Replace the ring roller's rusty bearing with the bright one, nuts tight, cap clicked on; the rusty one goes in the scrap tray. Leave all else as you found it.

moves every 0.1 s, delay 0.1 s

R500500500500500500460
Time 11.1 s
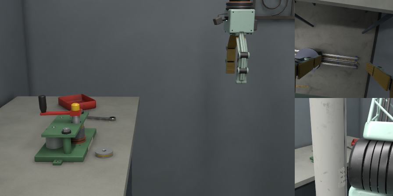C514 R580566573500600500503500600176e611400494

R496499499500502500460
R489499499500505500460
R477497497500510500460
R464496496500516500460
R454494494500520500460
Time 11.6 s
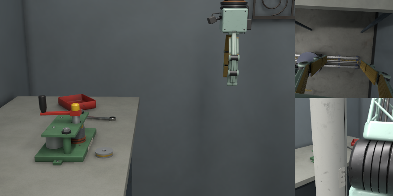C514 R571565572500600500518500598134e606400493

R449494494500522500460
R449495494500523500460
R448494494500524501460
R448494494500523502460
R447493494500523502470
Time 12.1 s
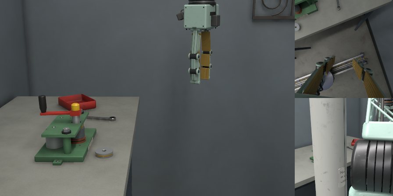C514 R540561569501600500562499579057e592404490

R449495494500523501500
R453495495500521501500
R463495496500517502500
R475497497500511502500
R487499499500506502500
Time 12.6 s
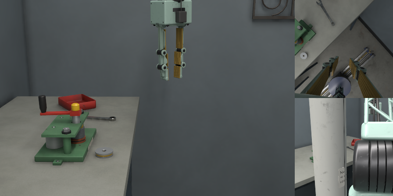C514 R520559566501600500583499556048e580409489

hold
hold
hold
hold
B500498502
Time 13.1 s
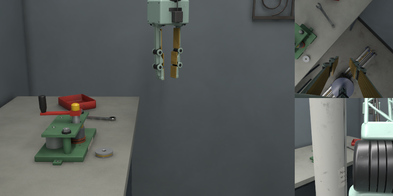C514 R519559566500600500584500555048e580409489

B500493507
B500487514
B500480521
B500473527
R500500500 B499466534
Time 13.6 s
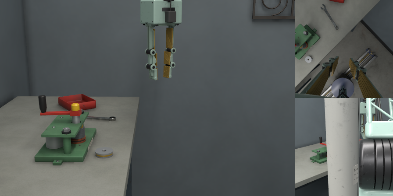C514 R508559566500600500579500561048e575409492

B497459540
B496453546
R499500501500500500500 B495448551
R499501500 B492444555
B488440558
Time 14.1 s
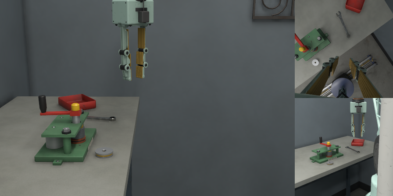C514 R485559564500600500568500573048e562409502

B485436561
B482434564
B477432567
B474433567
B471434567
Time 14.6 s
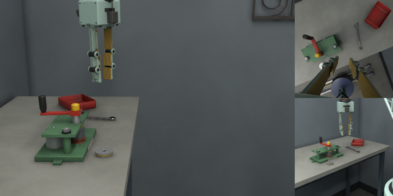C514 R460559556500600500549500587048e549409515

R500500500 B467437566
B465439565
B464443563
B463449560
B463454557
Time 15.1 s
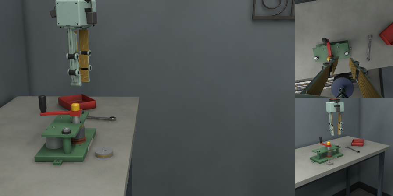C514 R446559543501600500526500596048e543409525

B464459552
B466464548
B469469543
B473475537
B477480531
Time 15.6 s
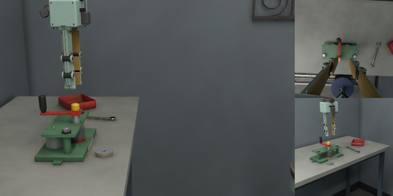C514 R444559531500600500509500600048e542409530

B482485524
B487490518
B492494511
hold
hold
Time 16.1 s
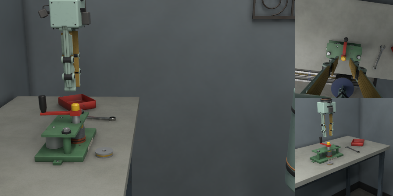C514 R445559527500600500503500600048e543409531

hold
hold
R500501500
R501505499
R503512499
R504521499500499500500
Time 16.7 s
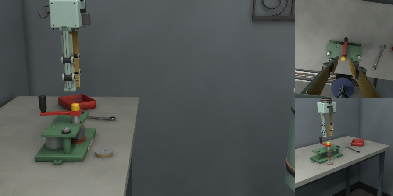C514 R445561527500600500503500600048e542410531

R504528499
R502528499
R500522500
R500514500
R500510500
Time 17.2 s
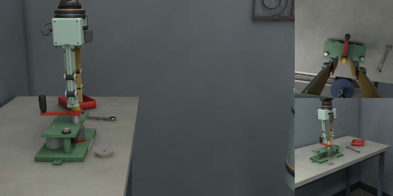C514 R446573526500600500503500600048e537415531

hold
R500501500
hold
R500500500500500500464
hold
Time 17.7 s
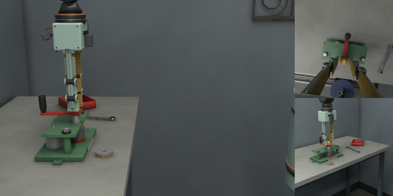C514 R446575526500600500503500600048e537415531

hold
hold
hold
hold
hold
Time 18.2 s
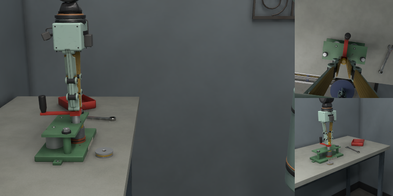C514 R446575526500600500503500600024e537415531

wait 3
R500495500
R500489500
R500482500
R500482501
R498484505
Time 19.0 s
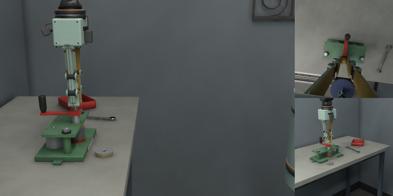C514 R446570526500600500503500600023e540412531

R496484512
R491496523
R486512533
R482522542
R481523547
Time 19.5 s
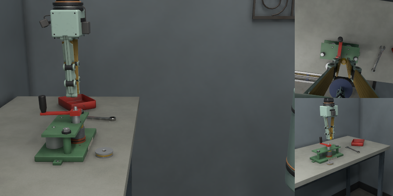C514 R441568538501600499502501600023e535417539

R481523549
R482524548
R481526547
R482529545
R485537538
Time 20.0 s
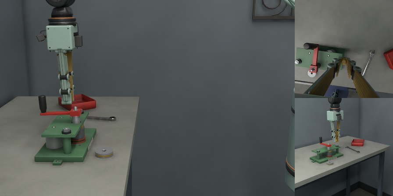C514 R431581563502600499503501600023e525431554

R488544530
R492544518
R497538509
R499526503
R500516500
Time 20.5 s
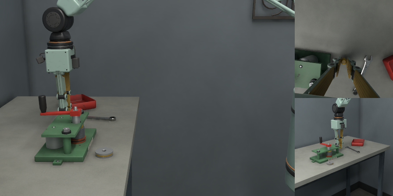C514 R427602575501600499503501600023e517444560

R501506499
R500501500500500501518
R500501500500500500500
hold
hold
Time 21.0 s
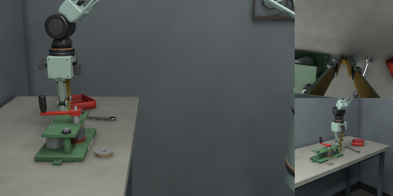C514 R427605575500600500503500600038e516445560

hold
hold
hold
R500492500
R500483500
R501468498
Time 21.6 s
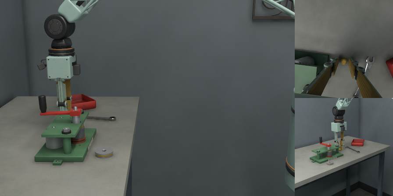C514 R427603575500600500503500600042e518443560

R502459494500500500510
R506455485
R510458475
R514467465
R517474458
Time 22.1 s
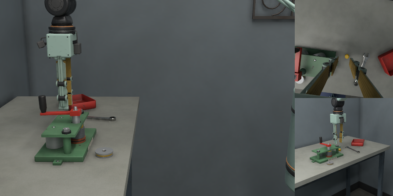C514 R431580565499600500503500600052e527427552

R517478455
R517479454
R518479455
R518480456
R517483458
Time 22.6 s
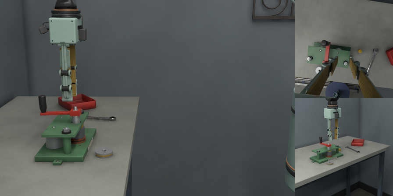C514 R441568541499600501503499600052e537415538

R515488461
R511504469
R508521479
R504529490
R502526497
